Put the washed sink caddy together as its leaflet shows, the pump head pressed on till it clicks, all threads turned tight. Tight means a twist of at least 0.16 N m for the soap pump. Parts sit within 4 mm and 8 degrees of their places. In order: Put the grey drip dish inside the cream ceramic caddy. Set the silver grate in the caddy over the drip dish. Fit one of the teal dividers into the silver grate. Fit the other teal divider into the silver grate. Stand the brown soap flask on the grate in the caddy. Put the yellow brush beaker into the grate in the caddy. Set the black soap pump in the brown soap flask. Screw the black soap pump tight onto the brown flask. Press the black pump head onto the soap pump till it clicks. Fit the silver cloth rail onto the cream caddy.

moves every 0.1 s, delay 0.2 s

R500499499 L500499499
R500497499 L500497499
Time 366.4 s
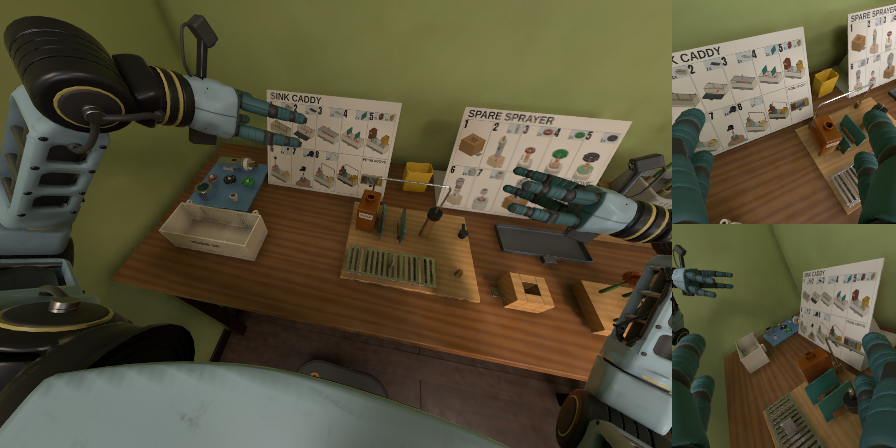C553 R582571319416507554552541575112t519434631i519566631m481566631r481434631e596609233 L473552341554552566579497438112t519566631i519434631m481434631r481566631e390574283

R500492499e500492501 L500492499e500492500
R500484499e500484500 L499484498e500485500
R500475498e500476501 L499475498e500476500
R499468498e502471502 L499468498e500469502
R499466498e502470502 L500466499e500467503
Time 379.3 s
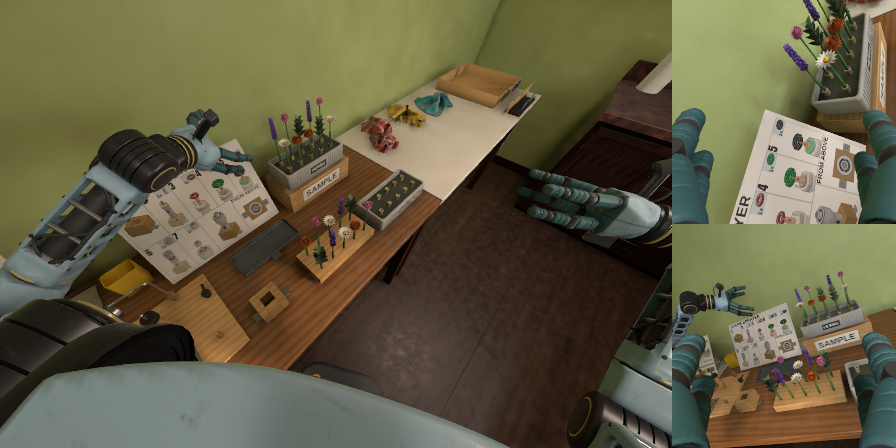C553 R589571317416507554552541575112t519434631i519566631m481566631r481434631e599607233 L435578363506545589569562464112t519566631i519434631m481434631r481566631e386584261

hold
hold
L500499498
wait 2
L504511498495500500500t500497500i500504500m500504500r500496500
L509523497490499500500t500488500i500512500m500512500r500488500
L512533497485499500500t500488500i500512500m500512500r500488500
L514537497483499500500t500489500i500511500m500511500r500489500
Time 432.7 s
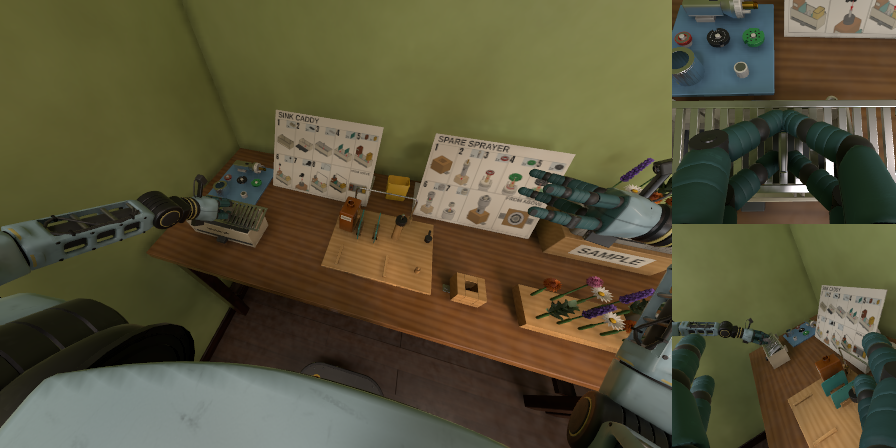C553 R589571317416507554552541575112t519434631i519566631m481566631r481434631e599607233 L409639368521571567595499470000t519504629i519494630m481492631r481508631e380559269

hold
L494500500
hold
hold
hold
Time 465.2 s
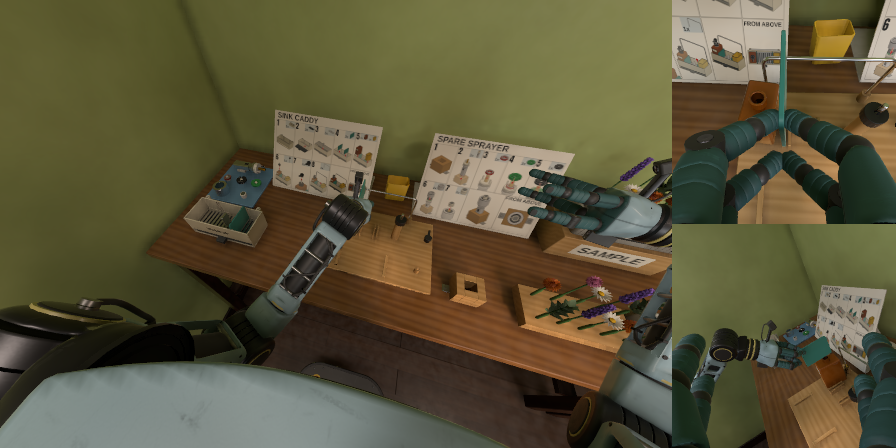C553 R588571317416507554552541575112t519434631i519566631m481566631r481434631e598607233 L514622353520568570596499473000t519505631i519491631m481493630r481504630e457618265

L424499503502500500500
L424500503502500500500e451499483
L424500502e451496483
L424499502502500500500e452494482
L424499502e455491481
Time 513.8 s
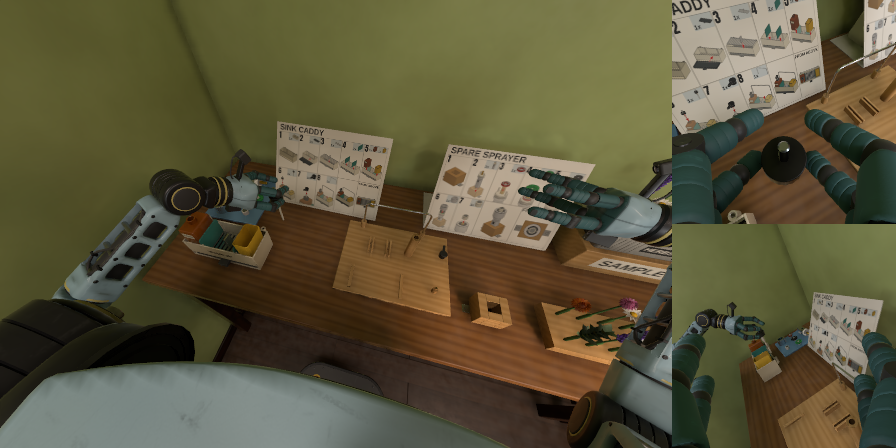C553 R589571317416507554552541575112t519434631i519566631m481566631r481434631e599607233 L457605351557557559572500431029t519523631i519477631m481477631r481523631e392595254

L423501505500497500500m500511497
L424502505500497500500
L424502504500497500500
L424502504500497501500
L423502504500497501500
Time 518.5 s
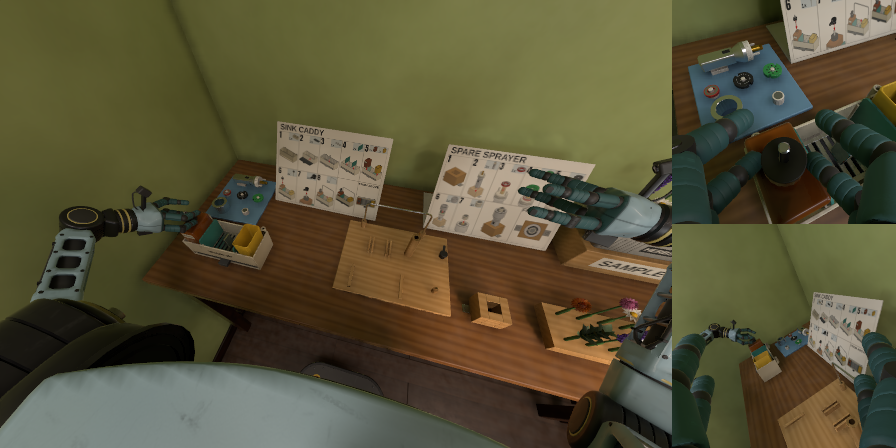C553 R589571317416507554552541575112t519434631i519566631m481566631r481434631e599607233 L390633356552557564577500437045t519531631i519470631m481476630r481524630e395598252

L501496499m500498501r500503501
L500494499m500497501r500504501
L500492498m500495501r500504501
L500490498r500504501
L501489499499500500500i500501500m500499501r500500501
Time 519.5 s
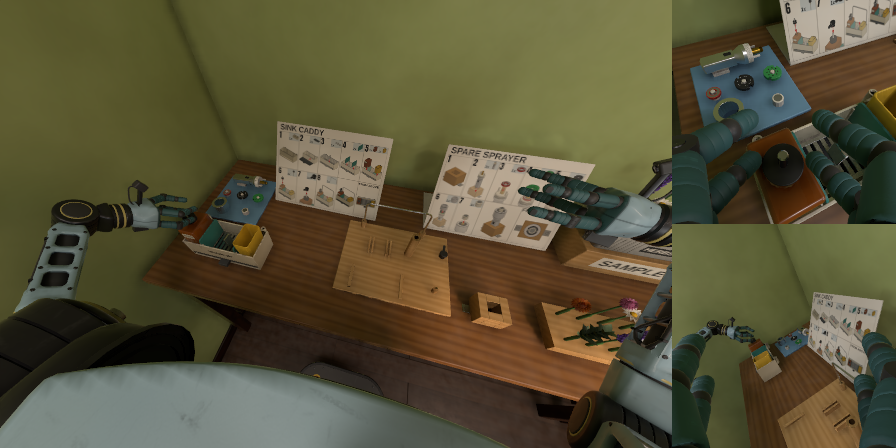C553 R589571317416507554552541575112t519434631i519566631m481566631r481434631e599607233 L390629356551559562578500437038t519528631i519473631m481474631r481526631e393597251

L500497499491500508500
L500498499489500509500t500501500e487480506
L500498499487500511500
L501499499485501512500
L501499499484500514500
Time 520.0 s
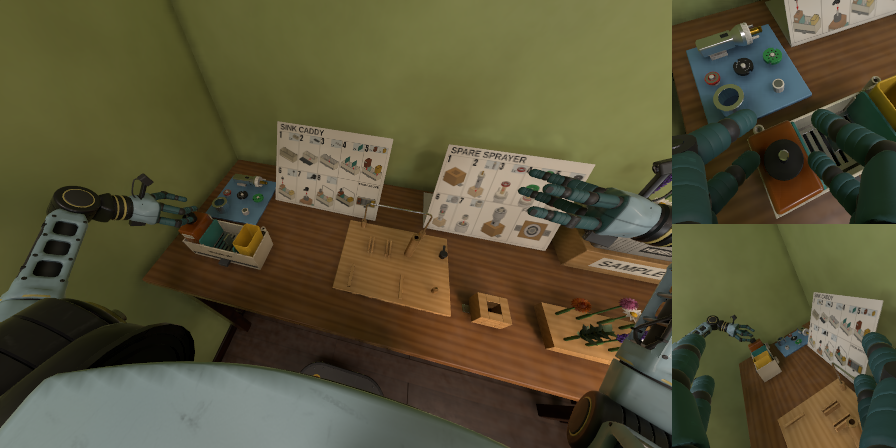C553 R589571317416507554552541575112t519434631i519566631m481566631r481434631e599607233 L390629356543573553577500437040t519528631i519472631m481473631r481528631e389590253

L501499499483500514500
L501500499483500514500
L500500499484500513500
L500500498486500512500
L500500498487500511500
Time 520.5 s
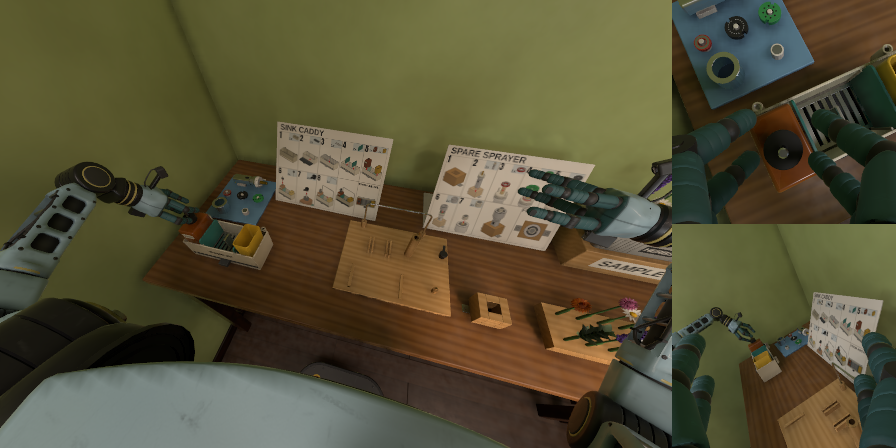C553 R589571317416507554552541575112t519434631i519566631m481566631r481434631e599607233 L390630356530588536577500436040t519528631i519472631m481473631r481528631e385582259

L500500498488500510500
L500500499488500510500
L500500499488500510500
L499500498488500510500
L498500498488500510500
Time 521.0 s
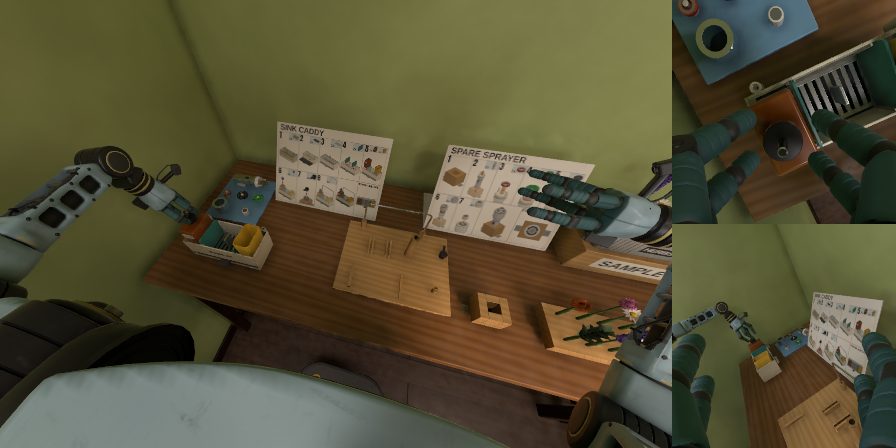C553 R589571317416507554552541575112t519434631i519566631m481566631r481434631e599607233 L390631355515597517577500436040t519528631i519472631m481473631r481528631e383570269

L499500498488500510500
L500500499489497510500
L502499499491481507500
L502499499495463504500
L501499499498449501500
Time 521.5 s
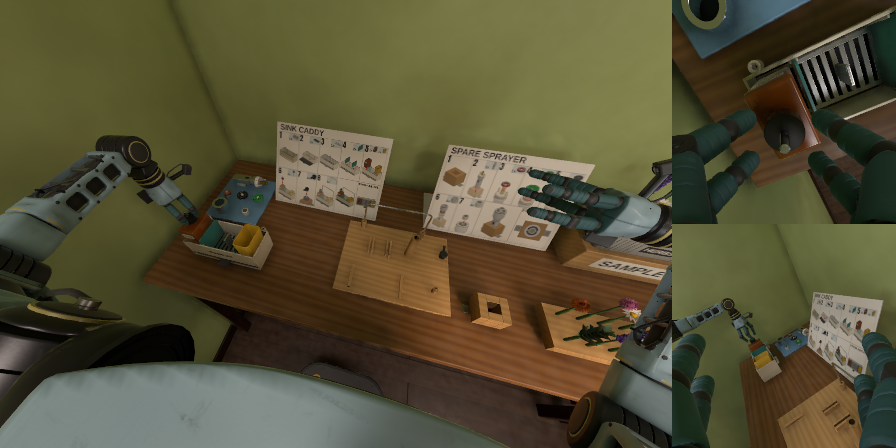C553 R589571317416507554552541575112t519434631i519566631m481566631r481434631e599607232 L389631355502600502580500441040t519528631i519472631m481473631r481528631e386572277

L500499498500443500500
L500499498500440500500
L501499498500439500500
L501499499500439500500e502504502
L501500499500442500500t500495500i500504501m500504501r500496501
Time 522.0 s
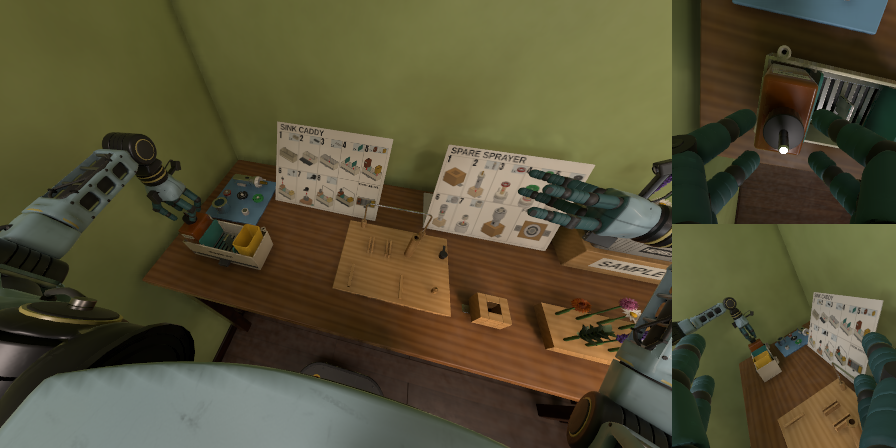C553 R589571317416507554552541575112t519434631i519566631m481566631r481434631e599607232 L389631355500600500599500512040t519528631i519472631m481473631r481528631e388575278

L501504499500458500500
L500509498500476500500i500505500m500504500r500496500
L500512498t500494499i500509498m500509498r500491498
L500513498t500499500i500502500m500501500r500498500
L500510499t500501500
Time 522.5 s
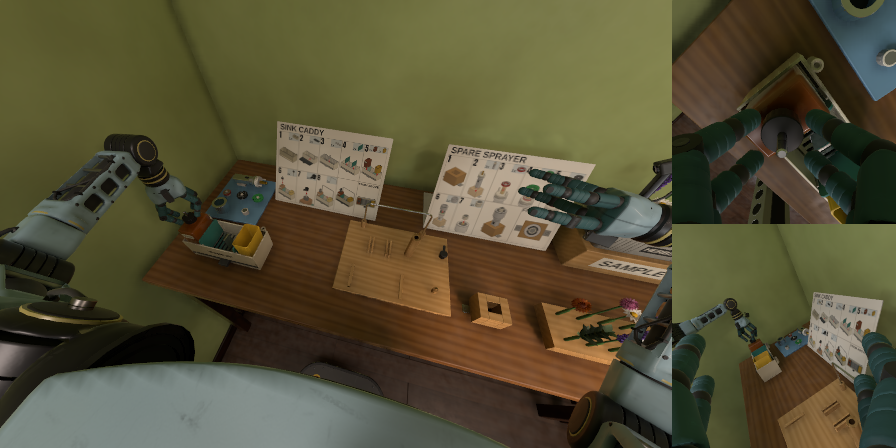C553 R589571317416507554552541575112t519434631i519566631m481566631r481434631e599607232 L389633355500600500579500561029t519522631i519477631m481477631r481523631e388577278

hold
Lr500502500
Lt500495500i500505500m500505500r500495500
L501499498t500495500
Lt500495500i500506500m500505500
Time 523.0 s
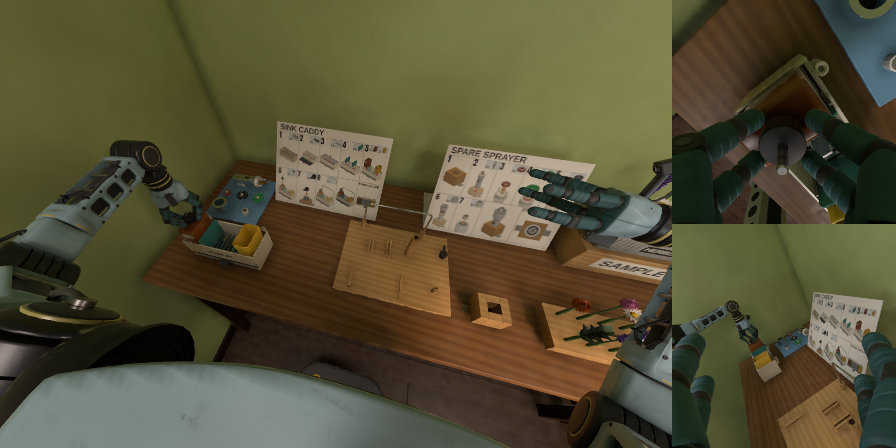C553 R589571317416507554552541575112t519434631i519566631m481566631r481434631e599607232 L389636355500600500579500562028t519522631i519478631m481478631r481522631e389578278

Lt500495500i500505500m500505500r500495500
Lt500496499i500506498m500506498r500494498
Lt500489495i500517492m500518492r500482492
Lt500482491i500528485m500528485r500472485
L501499499m500527485r500473485
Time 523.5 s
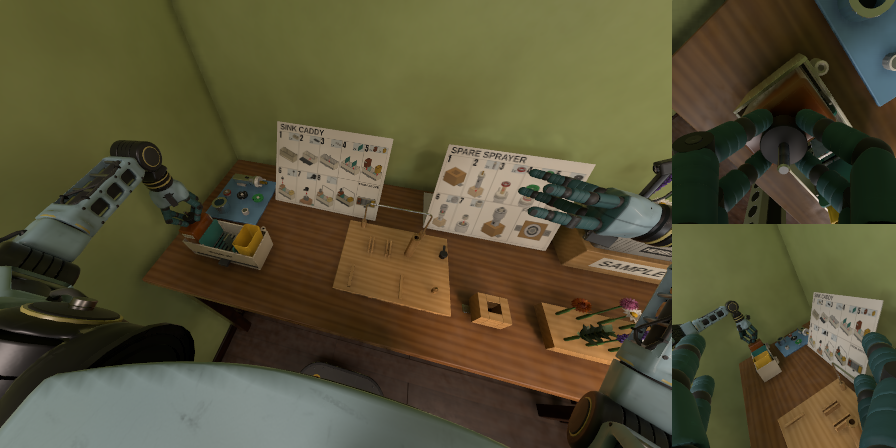C553 R589571317416507554552541575112t519434631i519566631m481566631r481434631e599607232 L389636355500600500579500562013t519515630i519486630m481485630r481515630e389578278

L501500499500504500500i500526486m500526486r500473485
L501500499500523500500t499485493i500526485r500473485
L501500499500544500500
L500499499500561500500
L500499499501570500500
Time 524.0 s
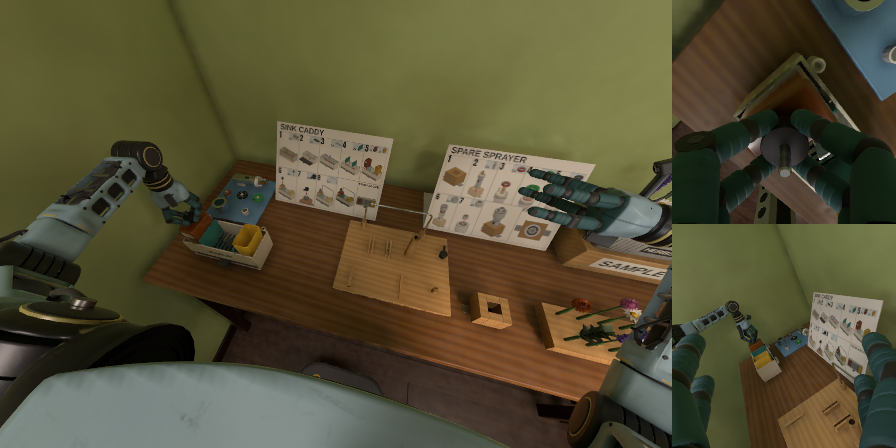C553 R589571317416507554552541575112t519434631i519566631m481566631r481434631e599607232 L389636355500600500586500551008t519512629i519488629m481488629r481513630e389578278

L500499498501573500500
L500499498501574500500
L500499498500574500500
L500499498500574500500
L500499499500574500500
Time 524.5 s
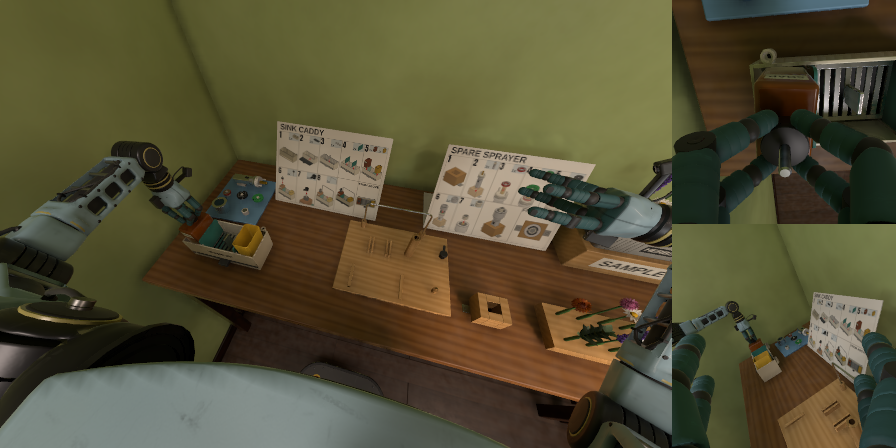C553 R589571317416507554552541575112t519434631i519566631m481566631r481434631e599607232 L389637355500600500587500450008t519512629i519488629m481488629r481513630e388575278

L500499499500574500500
L500499499500574500500
L500499498500574500500
L501499498500574500500
L500499498500570500500
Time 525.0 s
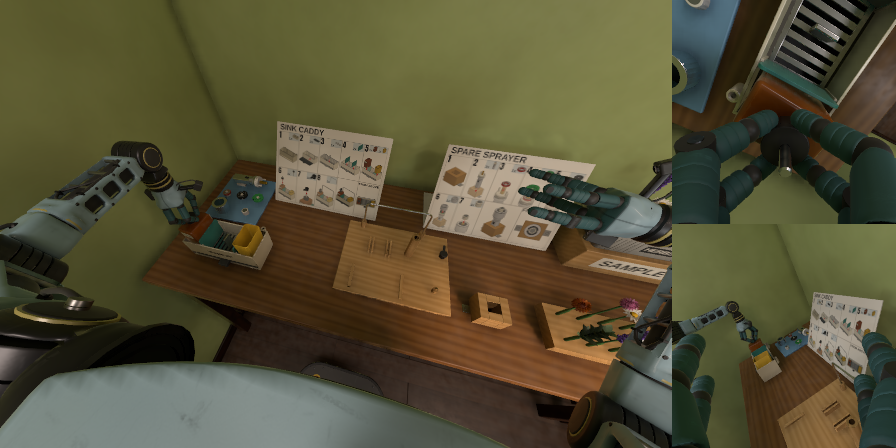C553 R589571317416507554552541575112t519434631i519566631m481566631r481434631e599607232 L389637355500600500503500400008t519512629i519488629m481488629r481513630e387573278

L500499499500551500500i500525486
L500499499500530500500
hold
hold
L501499498
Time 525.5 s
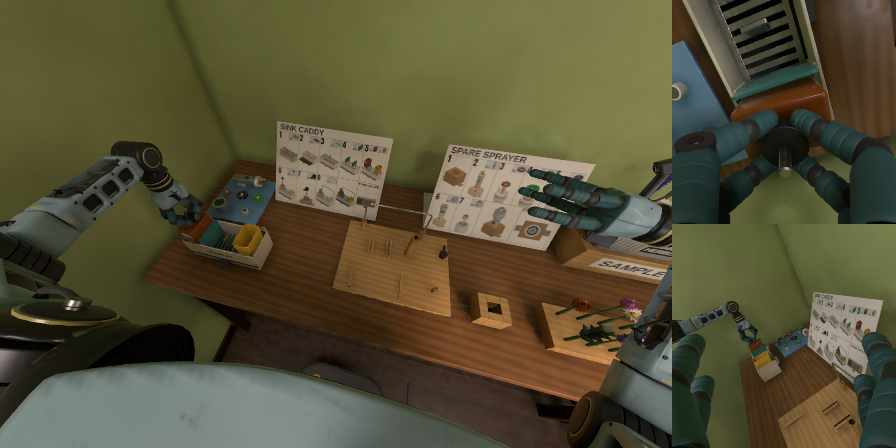C553 R589571317416507554552541575112t519434631i519566631m481566631r481434631e599607232 L389637355500600500441500419008t519512629i519488629m481488629r481513630e387573279

hold
hold
L500499499500522500500
L500499499500545500500
L500499499500563500500
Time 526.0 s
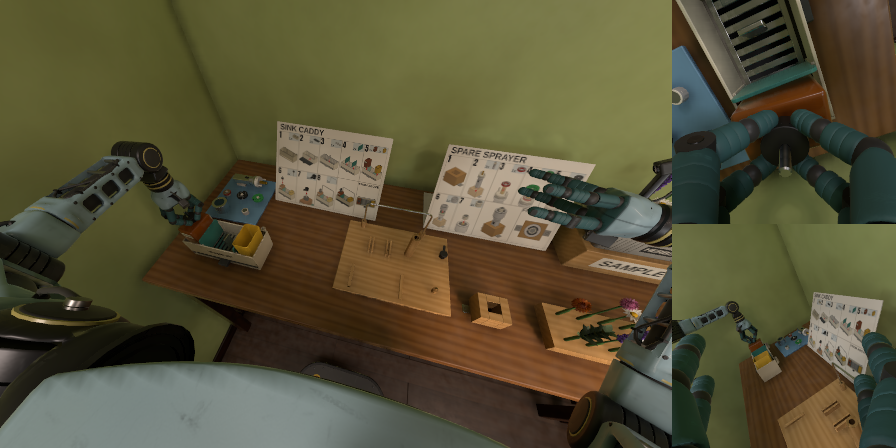C553 R589571317416507554552541575112t519434631i519566631m481566631r481434631e599607232 L389637355500600500437500423008t519512629i519488629m481488629r481513630e387573278

L501499498500570500500i501525486m501524487r501473484
L501499498500573500500
L501499498500574500500
L500499498501574500500
L500499498501574500500
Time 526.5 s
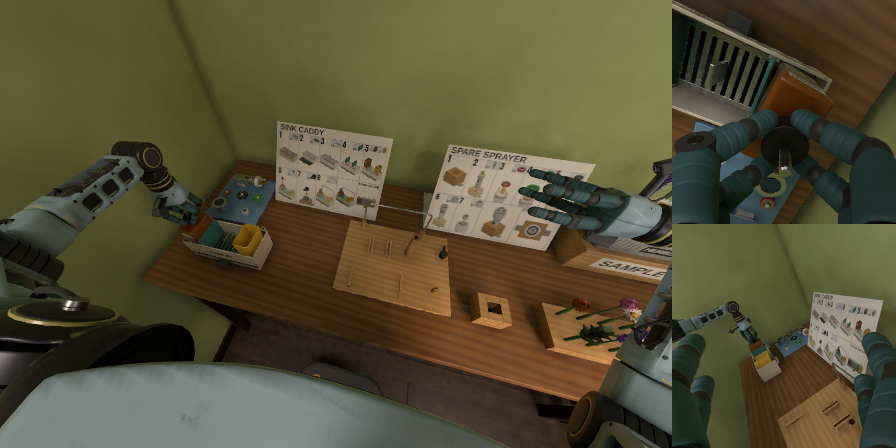C553 R589571317416507554552541575112t519434631i519566631m481566631r481434631e599607232 L389637355501600499400501504008t519512629i519488629m481488629r481513629e387572279

L500499499501574500500
L500499499500571501500
L500499499500552501500
hold
hold
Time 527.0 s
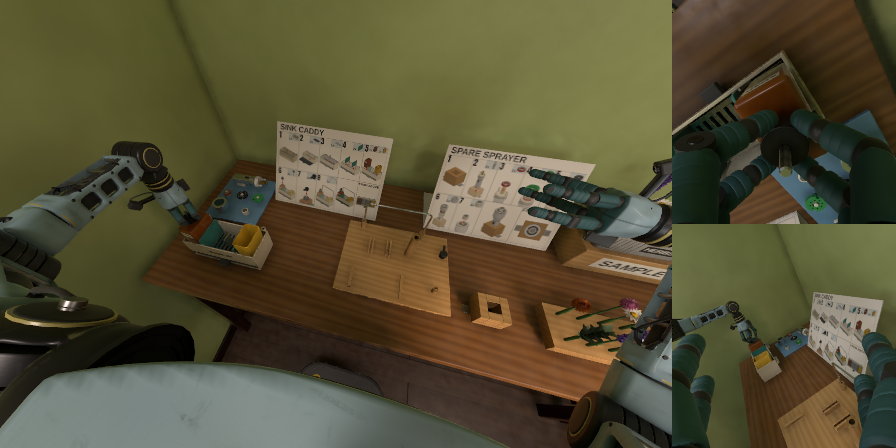C553 R589571317416507554552541575112t519434631i519566631m481566631r481434631e599607232 L389637355500600500447501585008t519512629i519488629m481488629r481513629e387571279

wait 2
Lt498486494i501525486m501524487r501473485
Lt499489495i501520490m501519491r501479489
Lt500496498i500507497m500507497r500492497
Lt500501500i500499500m500499500r500501500
Lt500503500i500497500m500497500r500503500
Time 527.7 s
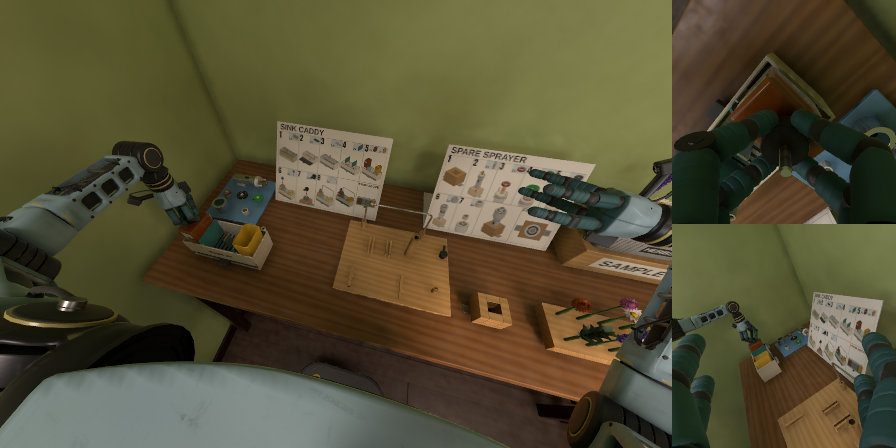C553 R589571317416507554552541575112t519434631i519566631m481566631r481434631e599607232 L389637355500600500456500590009t519513629i519488629m481488629r481513629e387571279

Lt500504500i500496500m500496500r500504500
Lt499508501i500492501m500492501r500507501
Lt499510502i500490501m500490501r500509501
Lt499507502i500490501m500490501r500506501
Lt500503501i500496501m500496501
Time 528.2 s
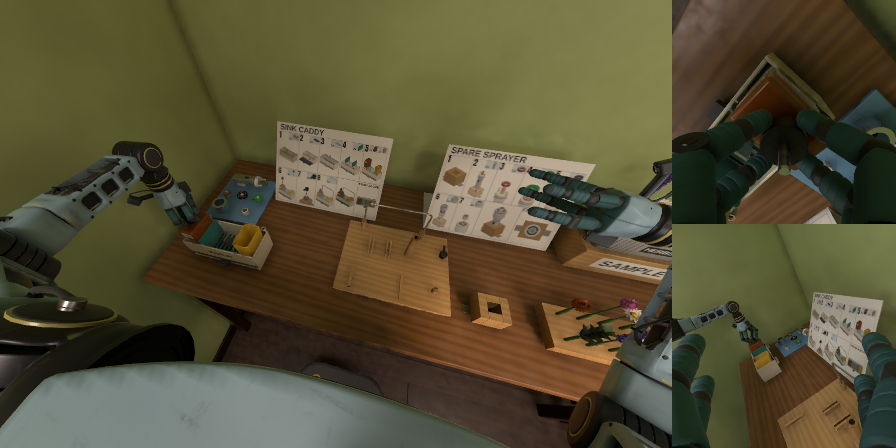C553 R589571317416507554552541575112t519434631i519566631m481566631r481434631e599607232 L389637355500600500456500590022t519520630i519481630m481481630r481520630e387571279

hold
L501499498500497500500t500499500i500501500m500501500
L501499498500478500500
L500499498500456500500m500501500
L500499499500438500500
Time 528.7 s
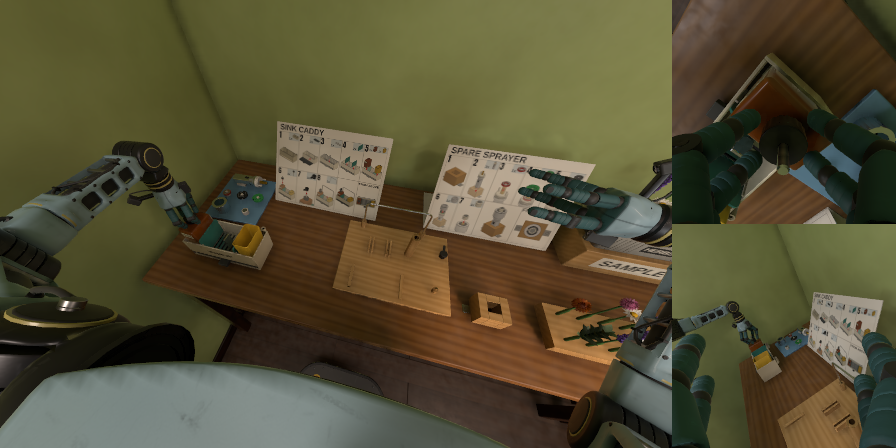C553 R589571317416507554552541575112t519434631i519566631m481566631r481434631e599607232 L389637355500600500455500589033t519524631i519475631m481475631r481524631e387571279

L500499499500430500500e501500502
L500499498500427500500
L500499498500427500500
L501499498500426500500
L501499499500426500500
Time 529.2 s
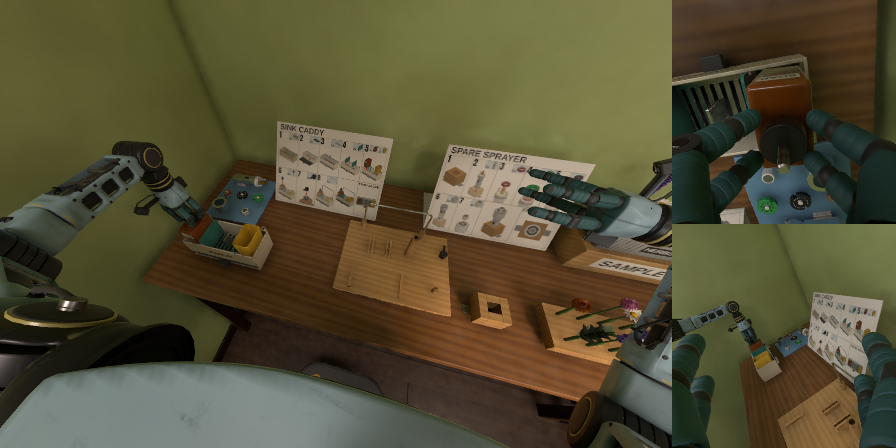C553 R589571317416507554552541575112t519434631i519566631m481566631r481434631e599607232 L389637355500600500403500523032t519524631i519476631m481476631r481524631e387571279

L501500499500426500500
L500499499500426500500
L500499499501426500500
L500499498501426500500
L501499498500426500500
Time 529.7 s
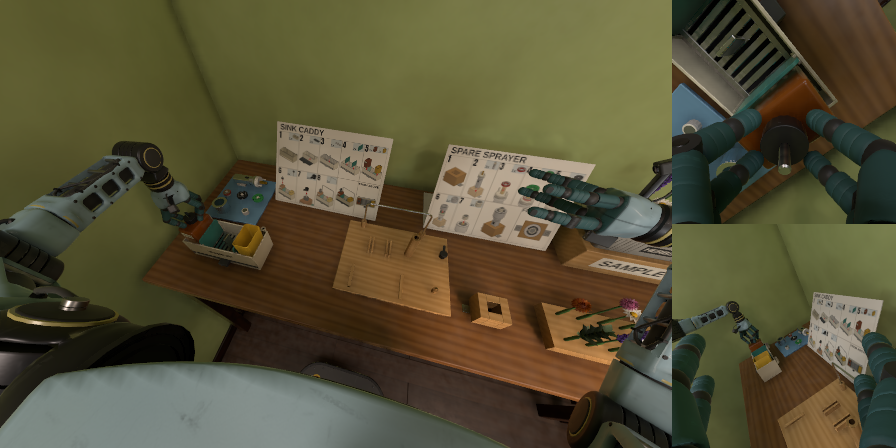C553 R589571317416507554552541575112t519434631i519566631m481566631r481434631e599607232 L389637355500600500430500429032t519524631i519476631m481476631r481524631e387572279

L501499498500426500500
L501499499500426500500
L500500499500426500500
L500500498500426500500
L500499498500426500500
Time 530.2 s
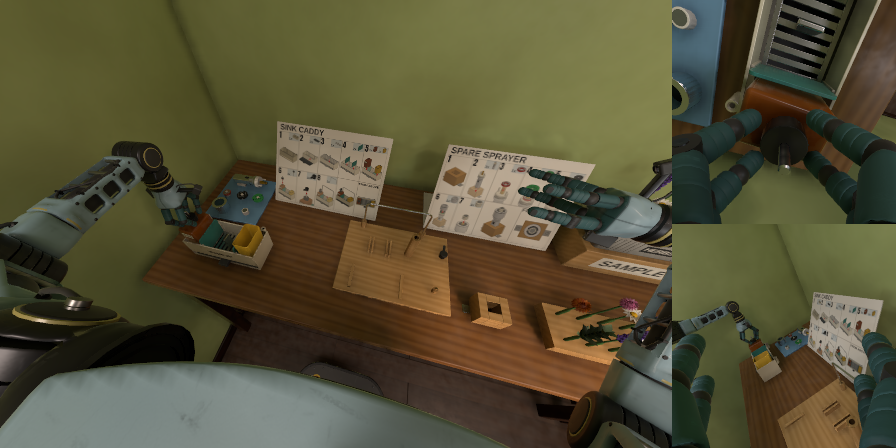C553 R589571317416507554552541575112t519434631i519566631m481566631r481434631e599607232 L389637355500600500524500403032t519524631i519476631m481476631r481524631e388574279

L500499498500426500500
L500499499500426501500
L501499499500426501500e502504500
L501499499500426501500t500496500i500504500m500504500r500496500
L501499499501426500500t500493498i500510497m500511497r500490497
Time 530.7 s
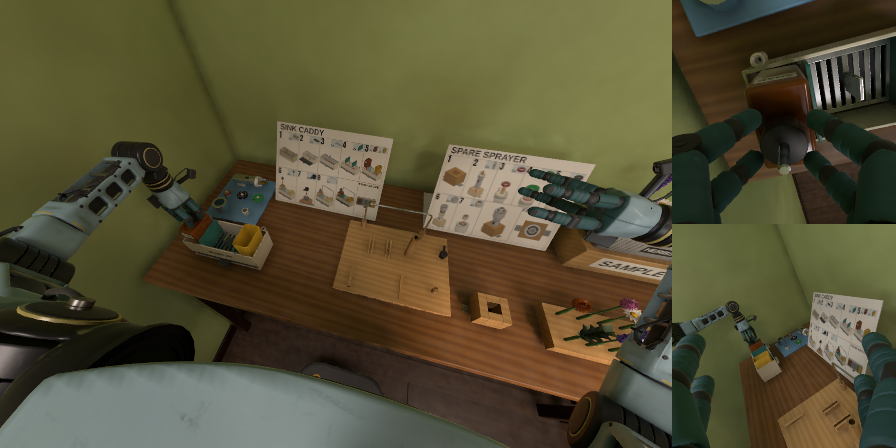C553 R589571317416507554552541575112t519434631i519566631m481566631r481434631e599607233 L389637355500600500596500471032t519524631i519476631m481476631r481524631e389577278

L500499498501430500500t500497500i500504500m500504500r500497500
L500499498500449500500t500492498i500512497m500512497r500488497
L500499498500471500500t500486495i500520492m500521492r500479492
Lt500502501i500497501m500497501r500503501
Lt500499500i500503500m500503500r500497500
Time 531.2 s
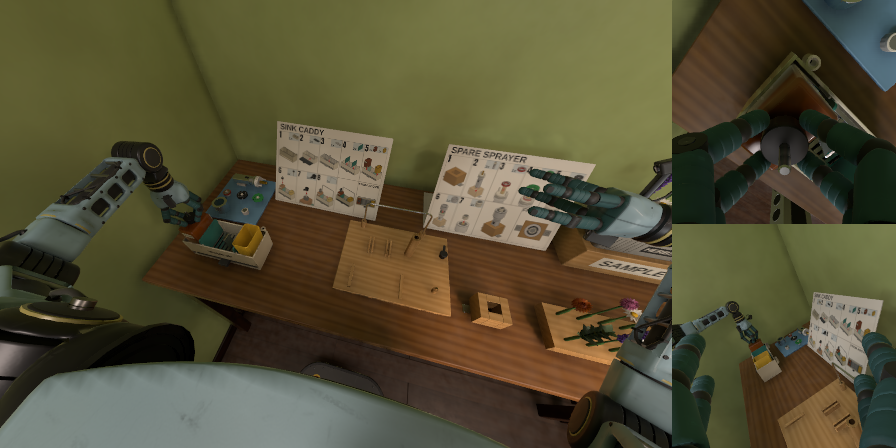C553 R589571317416507554552541575112t519434631i519566631m481566631r481434631e599607233 L389637355500600500582500557016t519517630i519484630m481485630r481516630e389578278

Lt500487495i500520491m500520491r500479491
Lt500475487i500536478m500536477r500464477
Lt500474485i500538473m500538473r500462473
L501499499500504500500t499478488i500534477m500533477r500466477
L501499499500522500500t498481490i500531480m500530480r500469480
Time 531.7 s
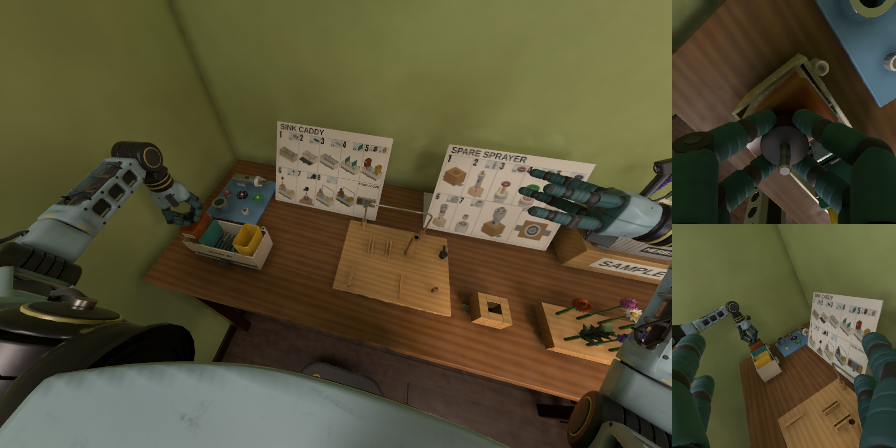C553 R589571317416507554552541575112t519434631i519566631m481566631r481434631e599607233 L389637355500600500579500562009t520512629i519487629m481489629r481512629e389578278

L500499499500544500500t498483491i500530481m500528481r500470481
L500499498500561500500t498483492i500529482m500528482r500471482
L501499498500569500500t498484492i500529483m500527483r500472483
L501499498501572500500i500528483
L500499498501571500500m500526484
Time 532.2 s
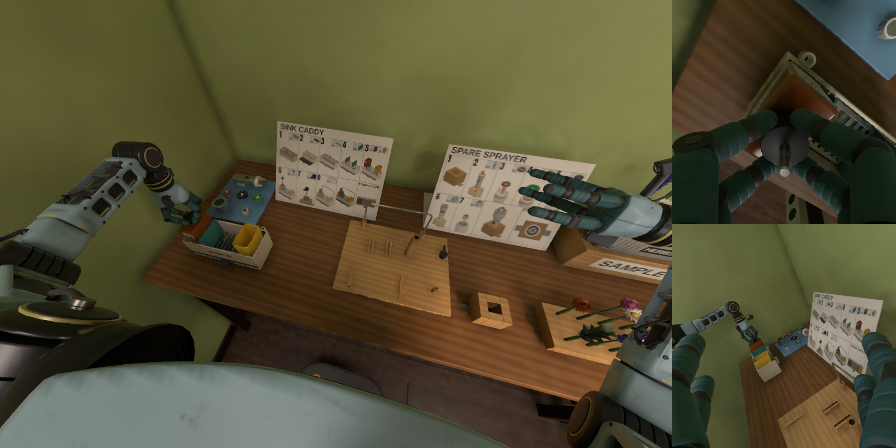C553 R589571317416507554552541575112t519434631i519566631m481566631r481434631e599607232 L389637355500600500598500519008t520512628i519487629m481490629r481512629e389577278

L500500498500559500500
L500500498500547500500
L500500499500547500500t498484493i501527484r501473484
L500500499500556500500
L500500499500564500500
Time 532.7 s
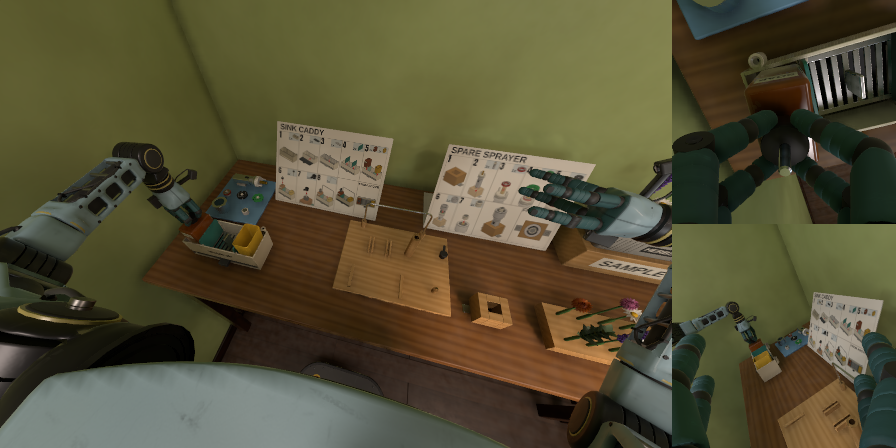C553 R589571317416507554552541575112t519434631i519566631m481566631r481434631e599607233 L389637355500600500580500439009t520512628i519487629m481490629r481512629e388575278

L500500498500569500500
L500500498500571500500t498485493i501527485m501525485r501473485
L500500498500571500500i501526485m501525485r501474485
L500500499500571500500i501526485m501524485r501474485
L500500499500571500500i501526485m501524486r501474485
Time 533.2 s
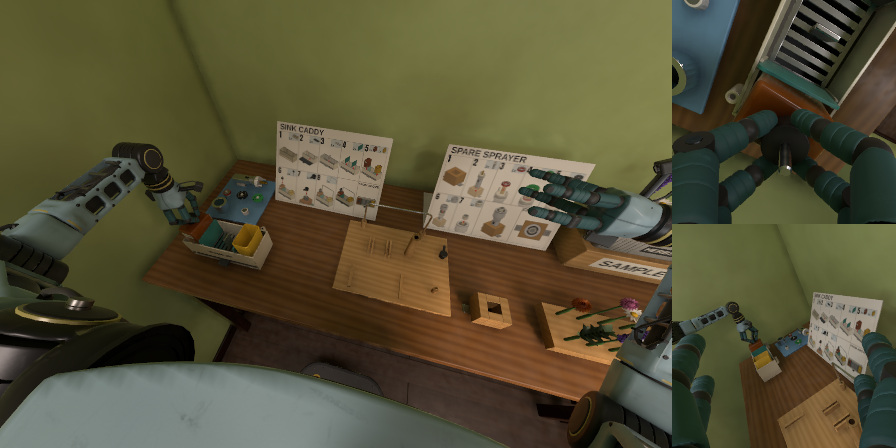C553 R589571317416507554552541575112t519434631i519566631m481566631r481434631e599607232 L389637355500600501503501400009t520513629i519488629m481490629r481512629e387573278

L500500499500572500500i501526485m501524486r501474485
L500500498500572500500
L500500498500572500500
L500500498500571501500
L500500499500571501500
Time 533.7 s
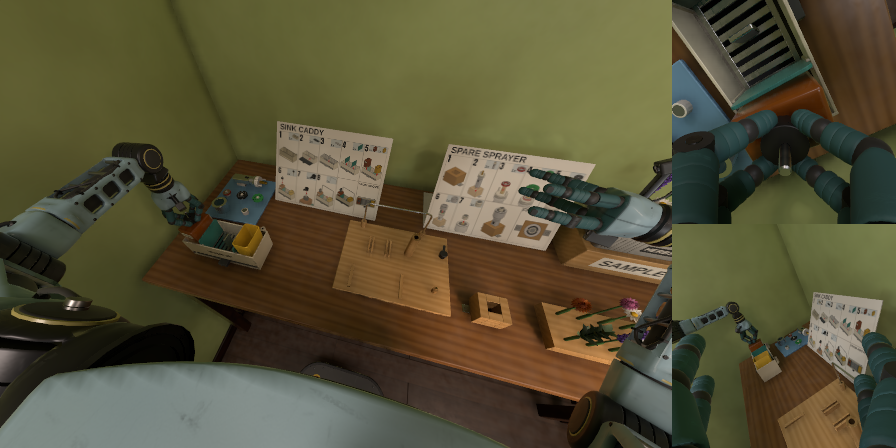C553 R589571317416507554552541575112t519434631i519566631m481566631r481434631e599607233 L389637355501600500418501443009t519513629i519487629m481489629r481512629e387572279

L500500499500571501500i501526485m501525485r501474485
L499500499500572500500
L499500499500572500500
L499500499500572500500i501526485m501525485r501474485
L500500498500568500500i501526485m501525486r501474485
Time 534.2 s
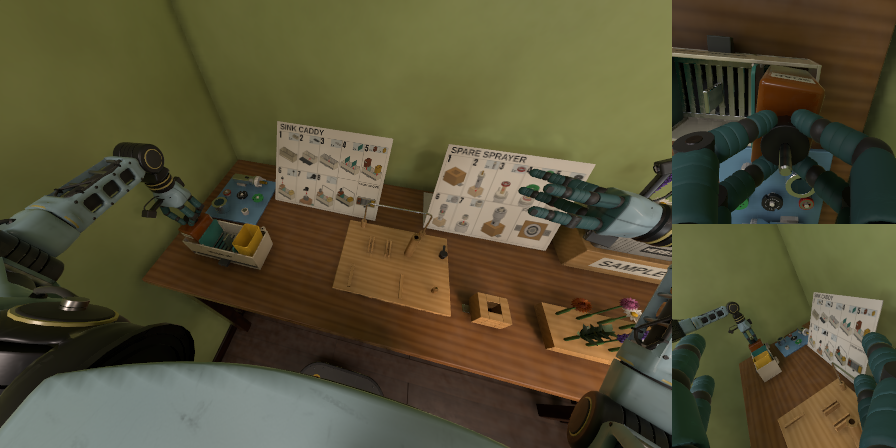C553 R589571317416507554552541575112t519434631i519566631m481566631r481434631e599607233 L389638355500600500407500537009t519513629i519487629m481489629r481512629e387572279

L500500498500549500500i501526485m501525486r501474485
L500500499500528500500i501526485m501524485r501474484
Li501526485m501525485r501474485
Li501526485m501525485r501474485
Li501526485m501525485r501474485
